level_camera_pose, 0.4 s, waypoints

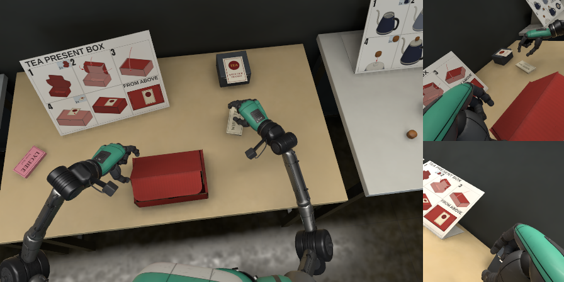R 70 964 515, -45 78 44, -40 -61 68, 17, tips 15 24 124, 15 70 126, 6 43 74, -10 40 65, -21 39 59. L -235 878 297, 28 96 2, -30 11 -95, 42, tips 15 -8 125, 15 -86 125, 6 -43 74, -10 -40 65, -22 -39 59. Base. Camera 1898, 0 92 39, 100 0 0
R517741379455578544460439568017t500500500i500500500m500500500r500500500l500500500 L441719324528596502470511405042t500500500i500500500m500500500r500500500l500500500 B500500500

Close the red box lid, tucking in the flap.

R523747403470571564480430569018t501500500i500501500m500500501l500500501 L453723323517598488489490401055t500510500i500491500
